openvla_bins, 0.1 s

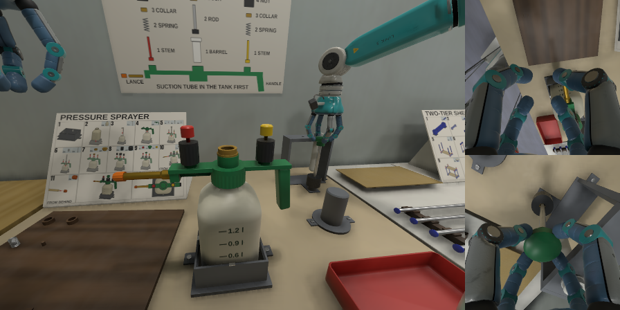R 287 -55 522, 0 94 33, 14 -33 93, 34, tips 0 -23 123, 23 0 123, 0 24 123, -24 0 123. L -248 -82 178, 0 95 33, -60 -26 75, 34, tips 0 24 123, 23 0 123, 0 -24 123, -23 0 123. Base. Head -38 20. Camera 315, 0 -94 -33

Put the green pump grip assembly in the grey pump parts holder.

128 128 128 128 128 128 38 128 127 128 129 128 129 128 130 128 126 128 129 128 128 128 128 128 128 70 128 128 128 128 128 128 128 128 128 128 128 128 128 128 128 128 128
